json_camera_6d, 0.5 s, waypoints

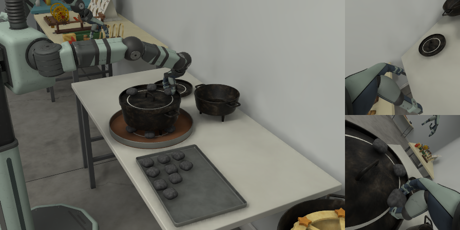R -13 -113 1883, 0 89 46, -50 -40 77, 39, tips 13 13 104, 20 64 105, 5 65 105, -9 36 47. L -384 -408 2132, 0 88 47, -77 30 -56, 81, tips 12 10 103, 20 -88 105, 5 -90 106, -9 -34 55. Base. Camera 1675, 0 -89 -46
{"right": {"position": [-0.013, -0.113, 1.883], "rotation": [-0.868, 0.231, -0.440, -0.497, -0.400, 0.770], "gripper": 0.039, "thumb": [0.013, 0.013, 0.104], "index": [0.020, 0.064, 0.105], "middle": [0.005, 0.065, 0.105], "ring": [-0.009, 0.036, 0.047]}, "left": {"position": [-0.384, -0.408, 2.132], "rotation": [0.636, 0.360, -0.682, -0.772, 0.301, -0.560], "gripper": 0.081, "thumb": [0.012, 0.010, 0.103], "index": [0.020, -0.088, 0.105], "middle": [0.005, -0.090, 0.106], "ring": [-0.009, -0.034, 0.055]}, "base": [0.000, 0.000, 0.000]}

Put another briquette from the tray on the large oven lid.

{"right": {"position": [-0.012, -0.112, 1.884], "rotation": [-0.869, 0.229, -0.439, -0.494, -0.401, 0.771], "gripper": 0.043, "thumb": [0.013, 0.010, 0.105], "index": [0.020, 0.067, 0.105], "middle": [0.005, 0.067, 0.106], "ring": [-0.009, 0.036, 0.047]}, "left": {"position": [-0.383, -0.407, 2.133], "rotation": [0.636, 0.360, -0.682, -0.772, 0.300, -0.561], "gripper": 0.081, "thumb": [0.012, 0.010, 0.103], "index": [0.021, -0.089, 0.105], "middle": [0.005, -0.089, 0.105], "ring": [-0.009, -0.034, 0.055]}, "base": [0.000, 0.000, 0.000]}
